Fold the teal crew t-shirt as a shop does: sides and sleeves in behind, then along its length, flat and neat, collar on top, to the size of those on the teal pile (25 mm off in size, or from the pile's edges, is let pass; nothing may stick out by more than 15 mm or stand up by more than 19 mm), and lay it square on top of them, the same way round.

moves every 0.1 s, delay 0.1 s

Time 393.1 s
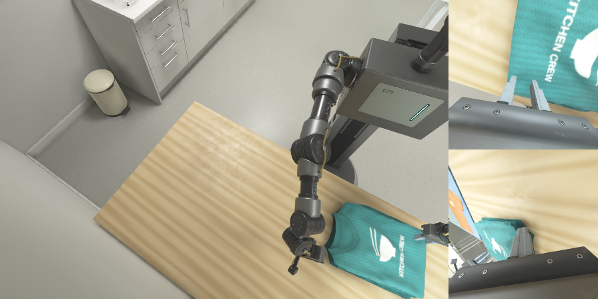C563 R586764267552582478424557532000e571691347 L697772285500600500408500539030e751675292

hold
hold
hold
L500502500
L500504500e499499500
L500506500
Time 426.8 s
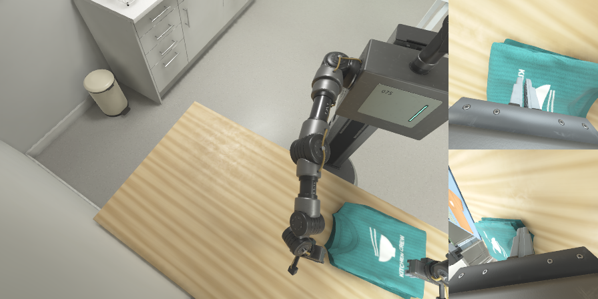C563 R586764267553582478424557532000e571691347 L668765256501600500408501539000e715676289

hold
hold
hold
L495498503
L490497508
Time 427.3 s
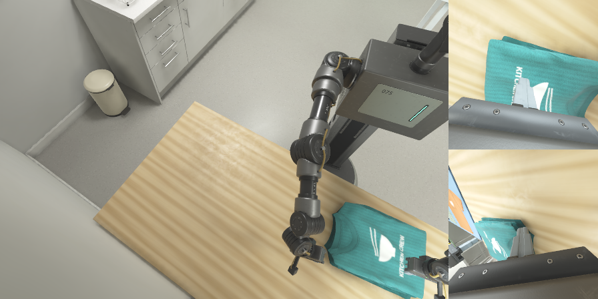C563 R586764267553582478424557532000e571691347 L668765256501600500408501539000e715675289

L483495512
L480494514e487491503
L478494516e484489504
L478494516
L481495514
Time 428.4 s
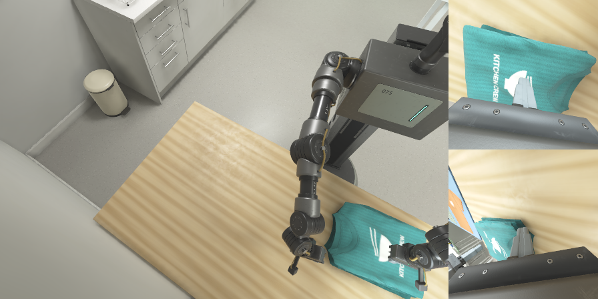C563 R586764267553582478424557532000e571691347 L654761266501600500408501539000e706672291

L507499515
L512499526
L516499533e523489498
L518500539e523487499
L518500541
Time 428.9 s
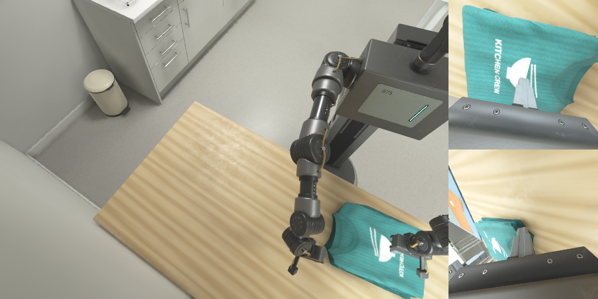C563 R586764267553582478424557532000e571691347 L660761278501600499408501539000e714668290

L518500542
L519500542
L519499541
L518500538
L513500531
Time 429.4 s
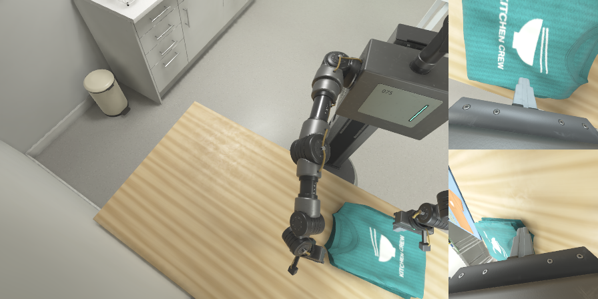C563 R586764267553582478424557532000e571691347 L669761298501600499408501539000e723668290

L509500522
L505500512
hold
hold
hold
L496500504
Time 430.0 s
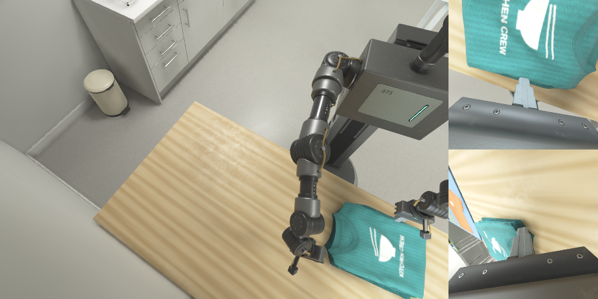C563 R586764267553582478424557532000e571691347 L672761304501600500408501539000e725668290

L491500508
L485500513
L482500516e477497502
L480500517
L481499516
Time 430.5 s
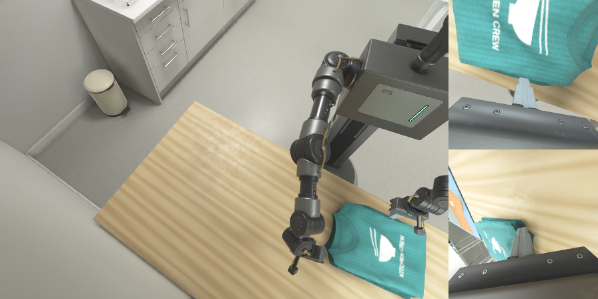C563 R586764267552582478424557532000e571691347 L666761309501600500408501539000e716667290

L483499514
L487500512
hold
L498500503
hold
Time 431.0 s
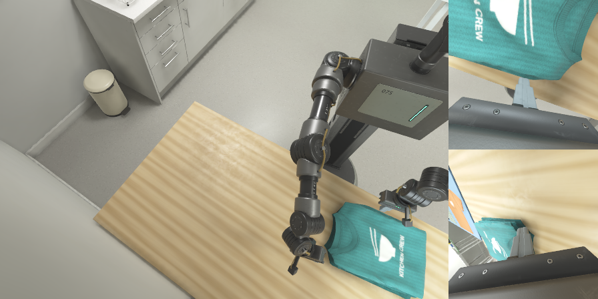C563 R586764267553582478424557532000e571691347 L660761314501600500408501539000e709667291

hold
L501501503500500500506
L502503507500500500509
L503507512
L504510515500500500507
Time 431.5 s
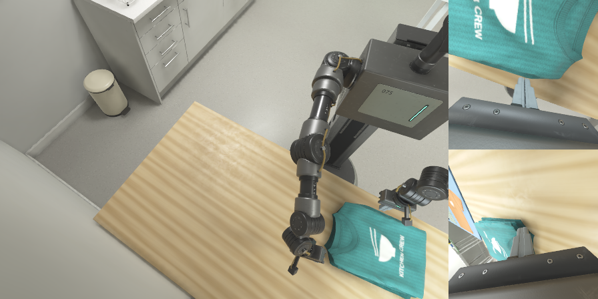C563 R586764267553582478424557532000e571691347 L660762315501600500408501539007e709668291

L504513517
L504515517500500500506
L503518515
L502519512500500500506
L502522510
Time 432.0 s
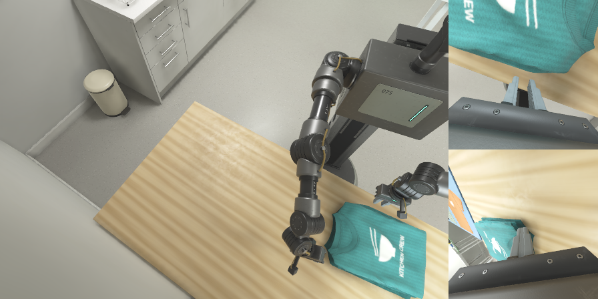C563 R586764267553582478424557532000e571691347 L662769323501600500408501538026e705675291

L501523508500500500505
L501525505
L499524502500500501503e495518501
L499520501
L500514500
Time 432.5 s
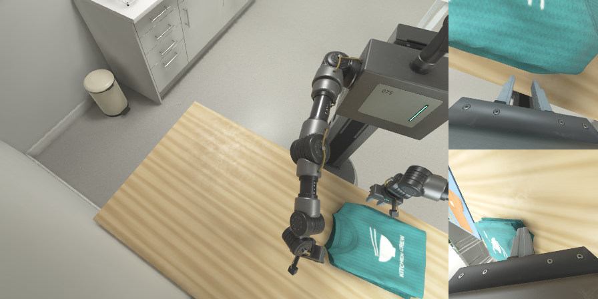C563 R586764267552582478424557532000e571691347 L662781326501600500408501538034e702684291

L500507500
hold
hold
hold
L499499499
L498499497
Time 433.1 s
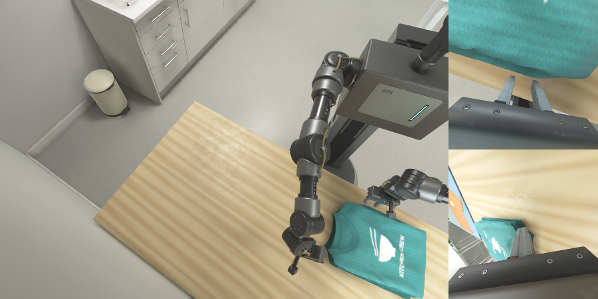C563 R586764267553582478424557532000e571691347 L662783326500600500408500539034e703686291

L497499495
L498499494
L498499495
L498499495
L497498494
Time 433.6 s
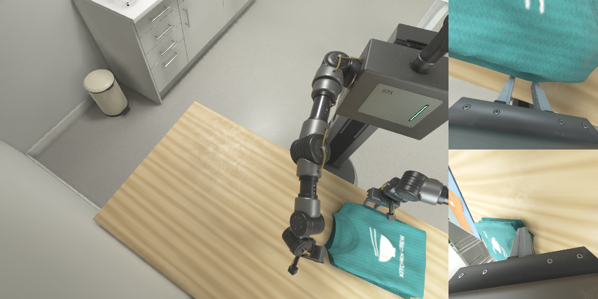C563 R586764267553582478424557532000e571691347 L661783324500600500408500539034e703685291

L497498494
L498498494
L498498495
L498497495
L498497495
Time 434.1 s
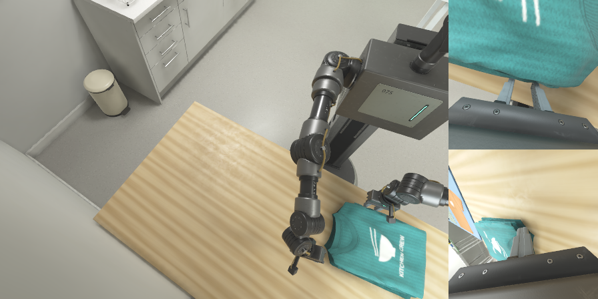C563 R586764267553582478424557532000e571691347 L660782321500600500408500539034e704684291

L498498495
L498498495
L498499496
L499499497
hold
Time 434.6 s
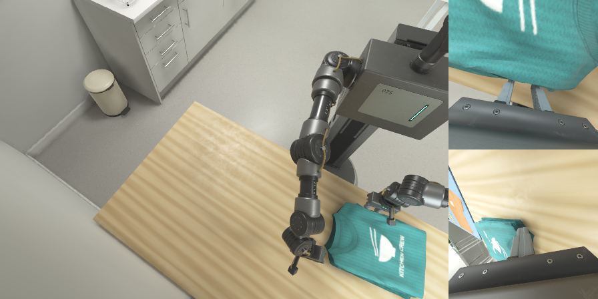C563 R586764267553582478424557532000e571691347 L659781318500600500408500539034e704684291

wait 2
L501500502
L502500505
L503500507
L503500509
L504501510
